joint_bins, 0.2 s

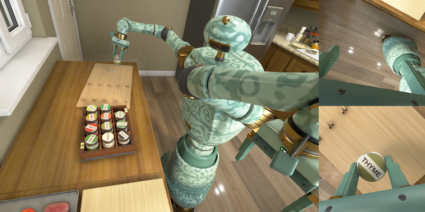R joints 78 100 -62 84 -98 97 -84, 404 -612 134, 30 22 -93, 62 -79 1, 46. L joints 126 -14 64 102 -4 149 18, 348 451 338, 0 0 -100, 0 -100 0, 110. Torso joints 242. Base. Camera 651 509 649, -39 -68 -63, -91 40 13

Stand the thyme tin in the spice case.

130 128 140 156 121 132 157 84 128 128 128 128 128 128 128 255 128 128 128 128
